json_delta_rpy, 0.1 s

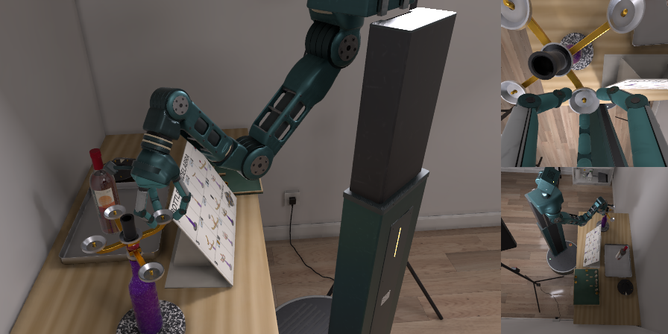R 150 491 340, 0 0 -100, 27 -96 0, 44, tips 0 -31 152, 26 15 152, -26 15 152. Base. Camera -511 856 901, 61 -59 -52, -70 -71 -2

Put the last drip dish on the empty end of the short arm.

{"arm": {"grip": 0.20}}
